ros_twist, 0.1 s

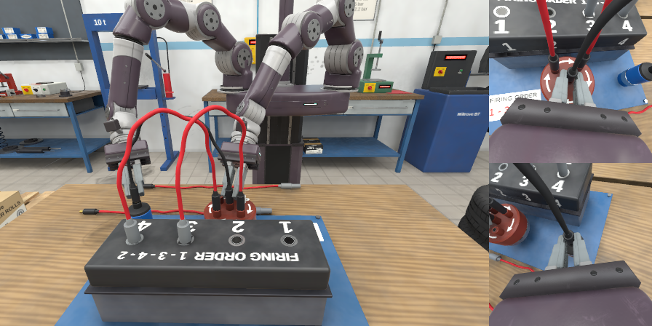R 483 -404 140, 66 32 -68, 43 -90 -1, 16. L 485 -176 136, 71 -20 -67, -28 -96 0, 16. Base. Camera 961 -129 425, -91 -3 -41, -3 100 -1

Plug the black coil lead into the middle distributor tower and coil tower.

right_twist: {linear: {x: 0.000, y: 0.000, z: 0.000}, angular: {x: 0.00, y: 0.00, z: 0.00}}
right_gripper: {position: 0.000}
left_twist: {linear: {x: 0.000, y: 0.000, z: 0.000}, angular: {x: 0.00, y: 0.00, z: 0.00}}
left_gripper: {position: 0.000}
cmd_vel: {linear: {x: 0.000, y: 0.000}, angular: {z: 0.00}}
